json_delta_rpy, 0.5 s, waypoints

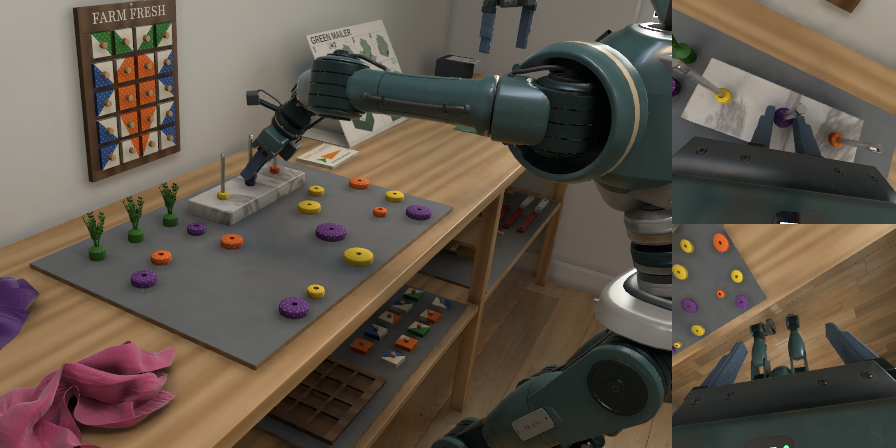R 396 -130 1143, 0 0 -100, 0 -100 0, 110. L 678 262 871, 51 28 -82, 48 -88 0, 26. Base. Camera -383 1031 1366, 66 -63 -42, -67 -74 6

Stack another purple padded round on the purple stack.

{"right": {"position": {"x": -0.1, "y": -0.1, "z": 0.0}}, "left": {"position": {"x": 0.1, "y": -0.5, "z": -0.5}, "grip": 0.36}, "base": {"forward": -0.1, "left": -0.1, "turn_left": 0.0}}
